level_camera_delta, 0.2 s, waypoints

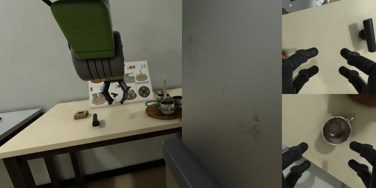R 335 168 739, 0 100 0, -79 0 62, 71, tips 19 -44 146, 18 44 147, -18 44 147, -18 -44 147. L -128 176 586, 0 100 0, -100 0 5, 38, tips 18 27 147, 18 -27 147, -18 -27 147, -18 27 147. Base. Camera 1080, -2 26 97, 100 8 0

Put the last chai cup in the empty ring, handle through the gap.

R502512500500528500499t500500500i500500500m500500500r500500500 L501500500500499500501t500500500i500499500m500500500r500500500 B500500500
